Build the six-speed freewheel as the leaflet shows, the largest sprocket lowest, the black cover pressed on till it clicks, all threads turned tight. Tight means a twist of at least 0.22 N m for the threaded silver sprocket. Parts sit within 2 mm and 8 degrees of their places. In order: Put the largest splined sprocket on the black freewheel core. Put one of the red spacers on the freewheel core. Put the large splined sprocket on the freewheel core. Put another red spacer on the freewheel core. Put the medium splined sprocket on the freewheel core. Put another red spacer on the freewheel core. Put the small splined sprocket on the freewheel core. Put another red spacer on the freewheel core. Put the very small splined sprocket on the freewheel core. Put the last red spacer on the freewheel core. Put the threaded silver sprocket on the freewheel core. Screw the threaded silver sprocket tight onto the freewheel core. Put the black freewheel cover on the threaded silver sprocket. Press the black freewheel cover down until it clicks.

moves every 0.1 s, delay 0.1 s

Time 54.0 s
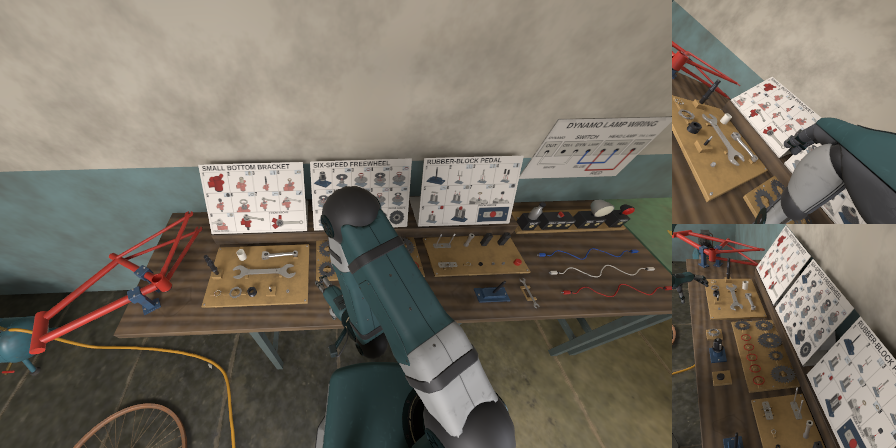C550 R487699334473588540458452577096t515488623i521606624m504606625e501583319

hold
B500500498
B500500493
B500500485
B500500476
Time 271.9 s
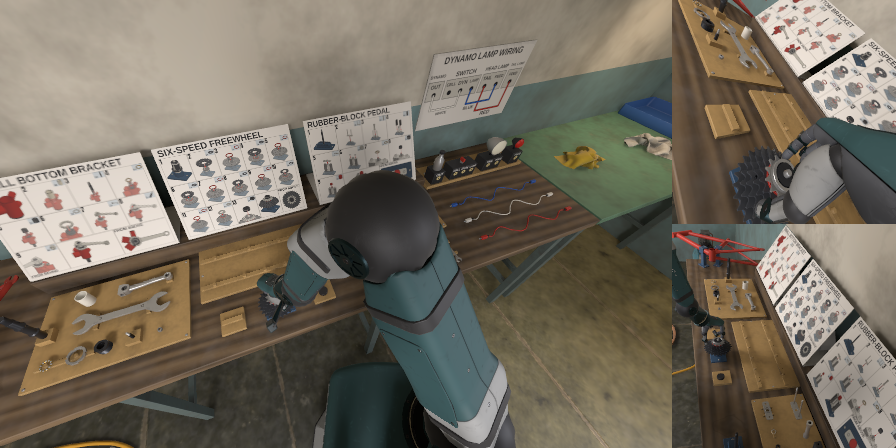C550 R452679325498600502425497566039t515511624i515587625m506544574e505547283

R506508502i500495501
R506507503498502498500i500493501
R506507504
R506507504498502498500i501491501
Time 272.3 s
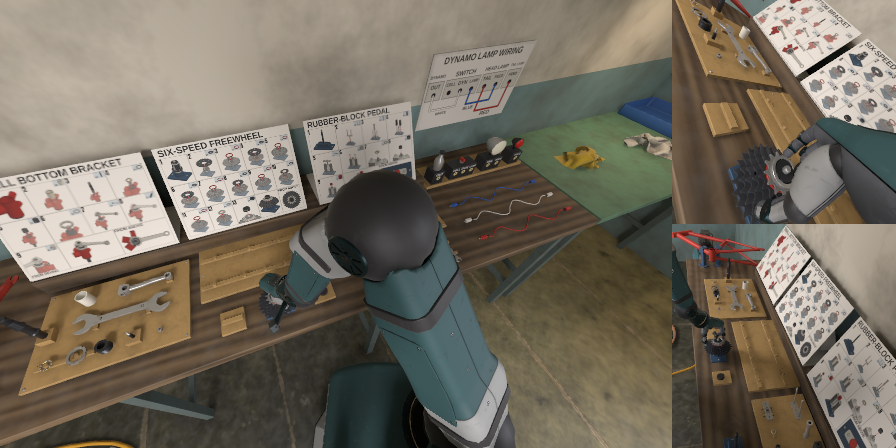C550 R453679326497600503426496567041t515510624i515589625m506544574e505547284

R507507503i501490501
R507507502i500490501
R508507502498501497500i499489500
R509507502
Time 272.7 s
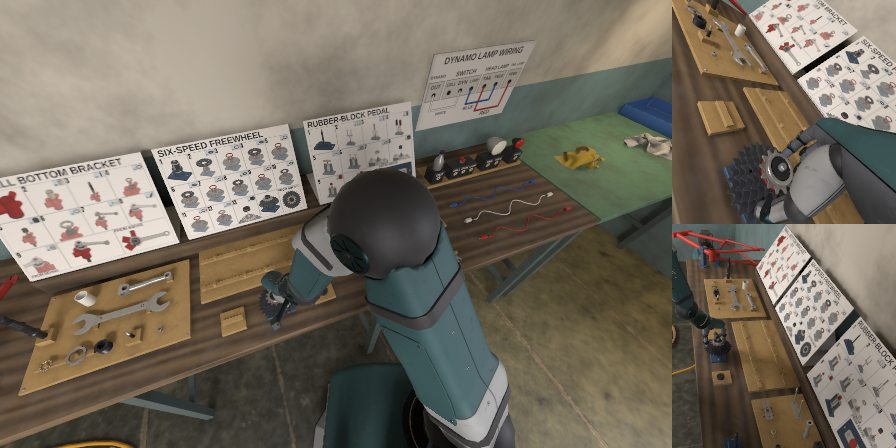C550 R454679327497600503427496568041t515509624i517588625m506544574e505547285

R510508502498502498500i499488500
Ri498488500
R508507501i498487500
R508507501497501497500i497486500
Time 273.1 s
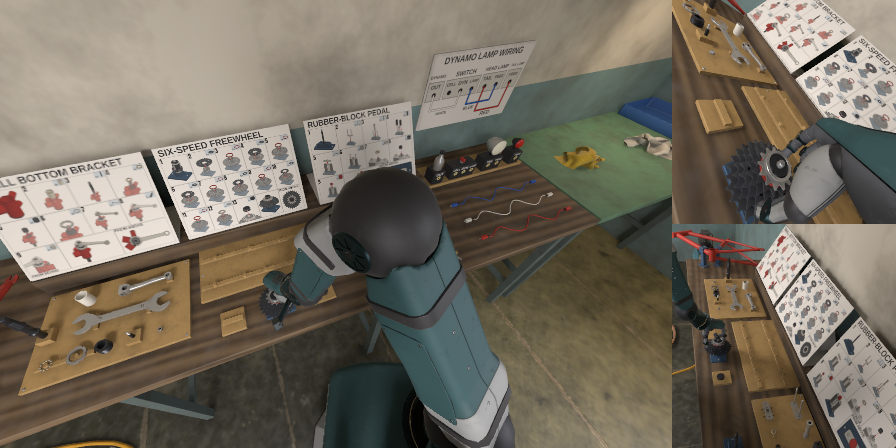C550 R455679327496600503427495568041t515509624i517588625m506544574e506547285

Ri498485500
Ri498484500
Ri498484499
Ri498483499
Ri498483499
Ri498483499
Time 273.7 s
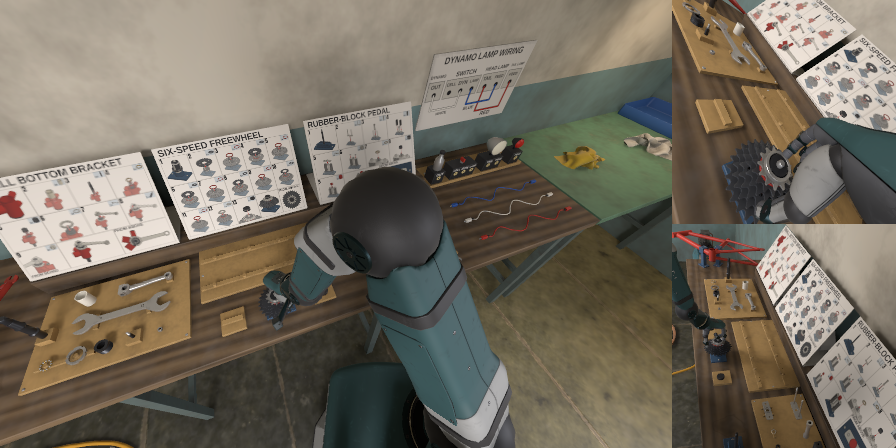C550 R455679327497600503427496568040t515509624i515586625m506544574e506547285

R510507501
R512507501497502498500i499482499
hold
Ri500481499
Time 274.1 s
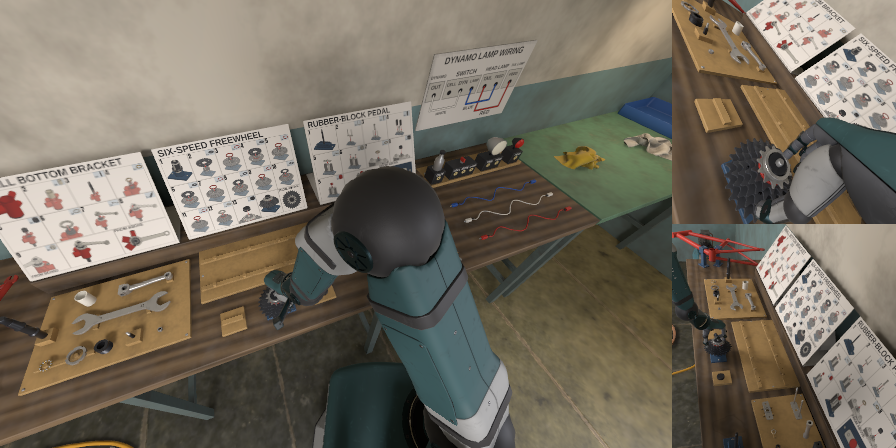C550 R456679328497600503428496569040t515510624i515587625m506544574e507547285

hold
Ri500480499
Ri500479499
hold
Ri500478498
hold
R508507500
R503503502i500477498
R498499504498500497500
R498496505
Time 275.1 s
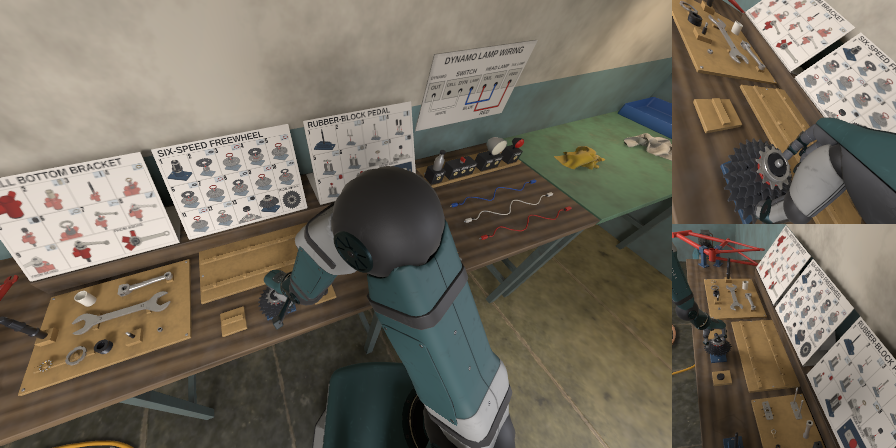C550 R454679328497600502428497569038t515510624i514582625m506544574e506547284

R500494505
R502494503i501487498
R503496501i501490498
Ri501499500
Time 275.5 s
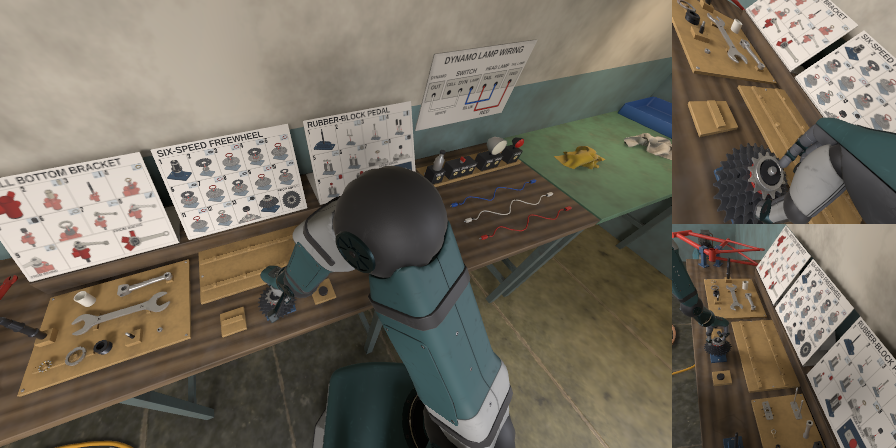C550 R453677330499600501428498569031t515510624i515569624m506544574e507546284

Ri501502500
Ri501505501
Ri500508501
Ri500509501
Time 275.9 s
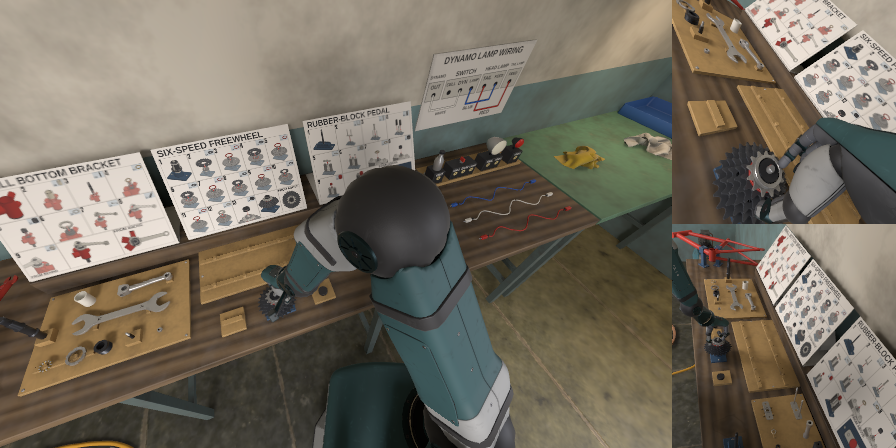C550 R454677330499600501428499569033t515510624i516572625m506544574e507546284

Ri500509500
Ri500507500
hold
hold
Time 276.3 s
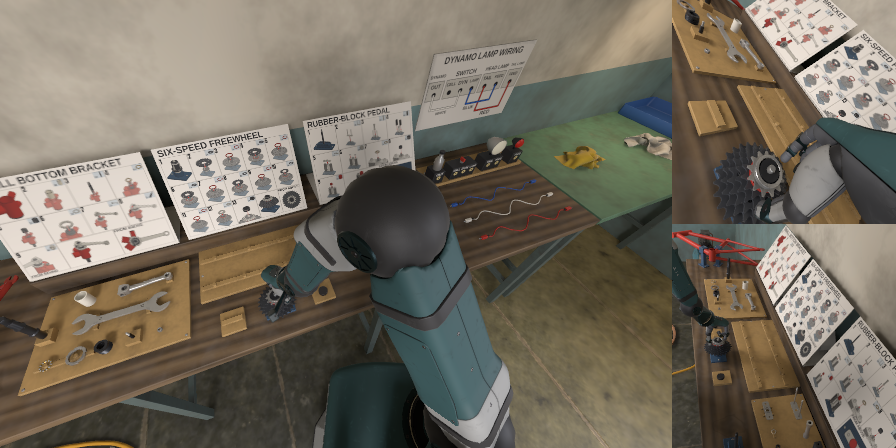C550 R454677330499600501428499569038t515510624i515581625m506544574e507546284

Rt500498500i500503500
Rt500493501i500510501
Rt500485500i500516500
Rt500482499i500518498
Rt500485498i500512498
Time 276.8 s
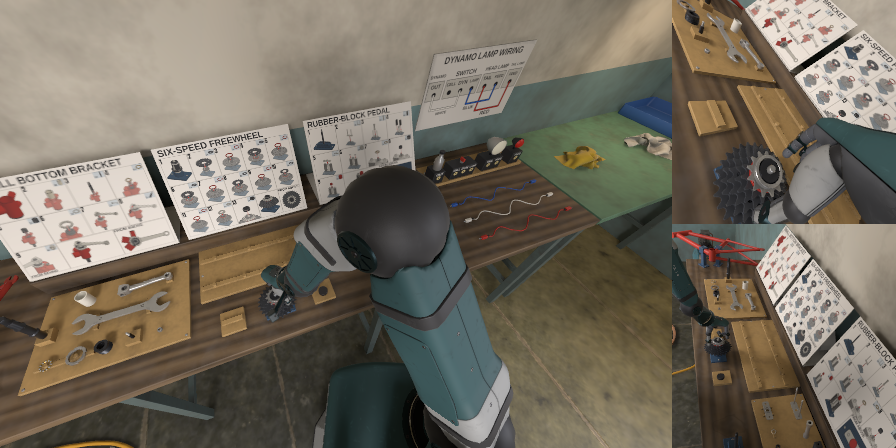C550 R454677330499600501428499569056t515499625i515596626m506544574e507546284

Ri500507498
hold
hold
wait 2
R507500502500502500500t500503501i500494502
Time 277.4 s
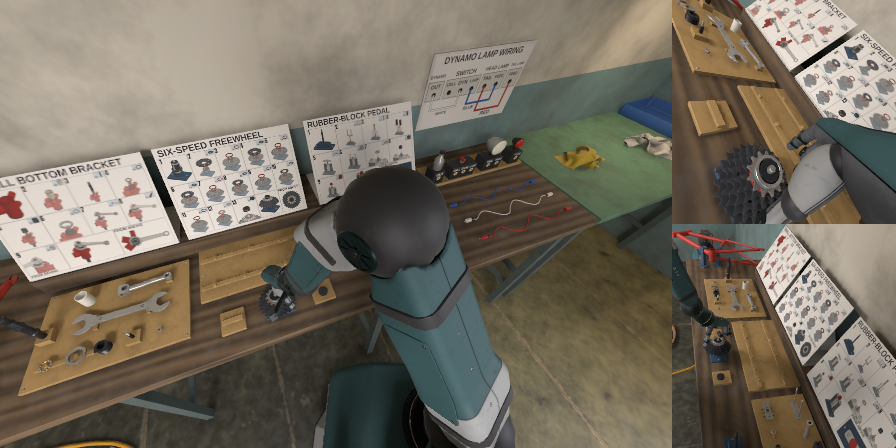C550 R454677330499600501428499569072t515488623i515606623m506544574e507546284

R514500505500504500500t500512501i500482498
R522500509500506500500i500483498
R529501512500507500500t500512500i500487493
R537507515500509500500t500509496i501488484
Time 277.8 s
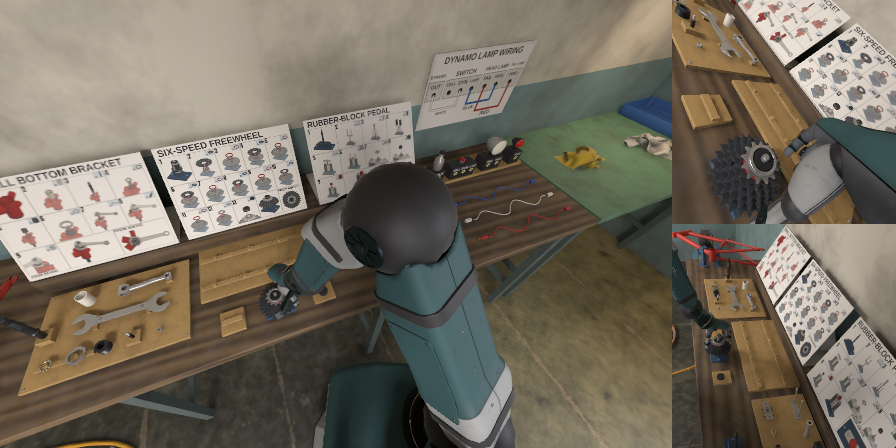C550 R459677332499600501431499573054t515497624i515589623m506544574e509546285

R541514517500510500500t500511490i501489486
R538523516500510500500t500512483i500496492
R533528513500509500500t501510486i500498498
R526527510500506499500t499502498i500498499
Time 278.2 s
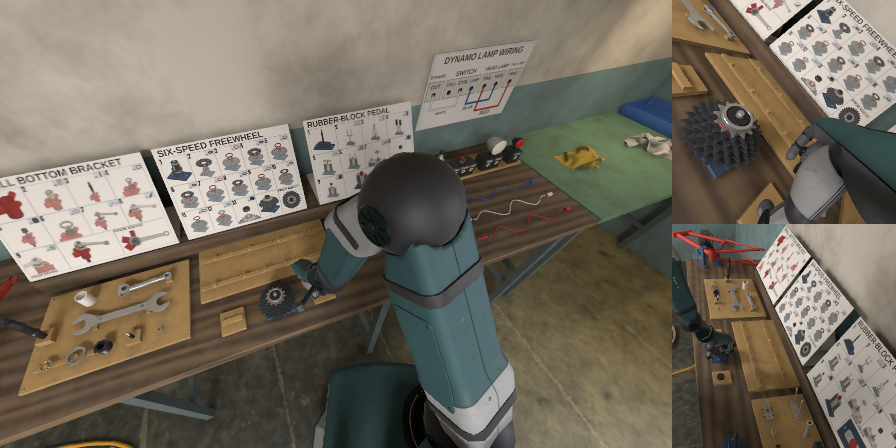C550 R474682338499600501442499582034t516511615i516577608m506544574e512548291

R519522507500504499500t500501503i501495498m500500498
R513517505501503500500t500500499i500499499m499500500
R509512504501502500500t500503496i500498499m500500499
R506506502500501500500t501502495i500502500m500500501
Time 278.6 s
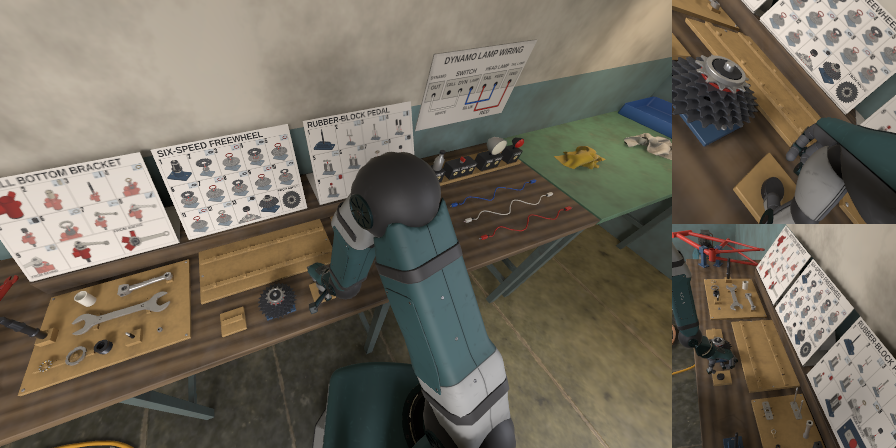C550 R482692341499600501448499586028t516515611i517574607m506544573e511554300

R503502501t501502498i500501501
Rt500500501i500499500
R500500501500500500500t500501499i500500501
R501500500t500501499
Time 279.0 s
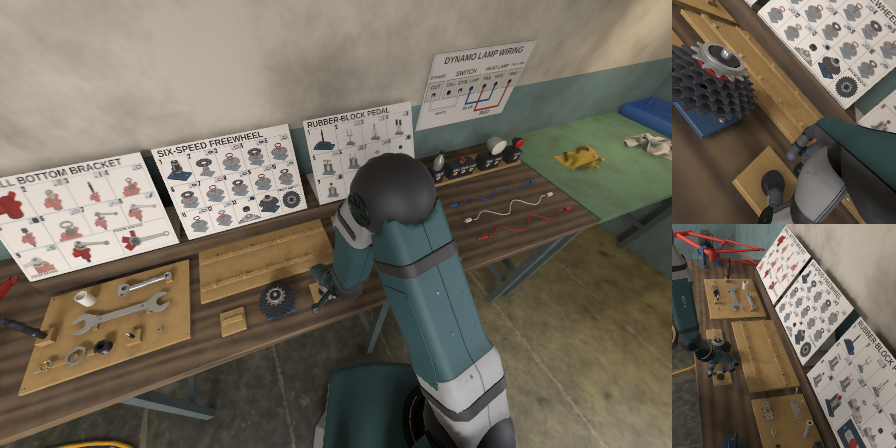C550 R484694341499600501449499586026t516518608i516574607m506544574e511555302

R502504499i500501500
R503508497
R502510498
R501509499
